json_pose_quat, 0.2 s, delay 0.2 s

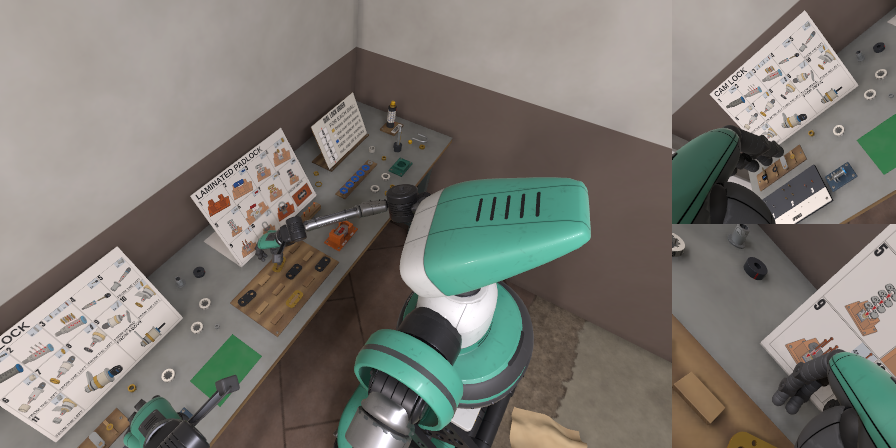R 625 -20 31, 1 -1 -100, 97 24 0, 42, tips 15 17 125, 23 74 126, 6 75 125, -10 40 66, -21 39 60. L 328 498 381, 0 0 -100, -100 0 0, 96, tips 15 12 123, 21 -106 124, 4 -106 125, -13 -107 122, -28 -104 102. Base. Camera 12 469 1127, 37 -52 -77, -82 -57 0
{"right": {"position": [0.625, -0.020, 0.031], "rotation": [0.007, 0.616, 0.788, -0.003], "gripper": 0.042, "thumb": [0.015, 0.017, 0.125], "index": [0.023, 0.074, 0.126], "middle": [0.006, 0.075, 0.125], "ring": [-0.010, 0.040, 0.066], "little": [-0.021, 0.039, 0.060]}, "left": {"position": [0.328, 0.498, 0.381], "rotation": [0.000, 0.707, -0.707, -0.001], "gripper": 0.096, "thumb": [0.015, 0.012, 0.123], "index": [0.021, -0.106, 0.124], "middle": [0.004, -0.106, 0.125], "ring": [-0.013, -0.107, 0.122], "little": [-0.028, -0.104, 0.102]}, "base": [0.000, 0.000, 0.000]}

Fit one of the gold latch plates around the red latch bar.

{"right": {"position": [0.611, -0.023, 0.043], "rotation": [0.014, 0.616, 0.788, 0.006], "gripper": 0.041, "thumb": [0.015, 0.019, 0.125]}}
